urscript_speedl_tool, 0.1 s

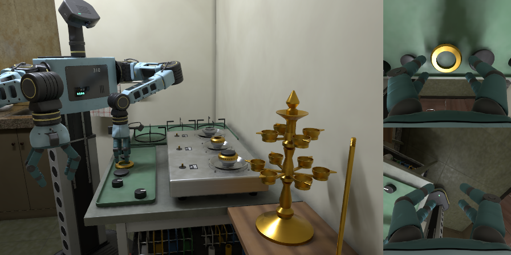R -343 285 647, 0 100 -1, -83 -1 -56, 45, tips 18 -31 131, 19 31 131, -19 31 131, -19 -31 131. L -283 390 1080, 0 100 0, 12 0 -99, 76, tips 19 46 131, 19 -46 131, -19 -46 131, -19 46 131. Base. Camera 1302, 0 25 97, 100 2 0

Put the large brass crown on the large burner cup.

speedl(in_tool([0.000, 0.000, 0.000, 0.00, 0.00, 0.00]), a=5) # right
rq_move(150) # right
set_thumb([0.000, 0.000, 0.000]) # right
set_index([0.000, 0.000, 0.000]) # right
set_middle([0.000, 0.000, 0.000]) # right
set_ring([0.000, 0.000, 0.000]) # right
speedl(in_tool([0.005, -0.008, 0.085, 0.01, 0.00, 0.09]), a=5) # left
rq_move(80) # left
set_thumb([0.000, 0.000, 0.000]) # left
set_index([0.000, 0.000, 0.000]) # left
set_middle([0.000, 0.000, 0.000]) # left
set_ring([0.000, 0.000, 0.000]) # left
set_base([0.000, 0.000, 0.00])
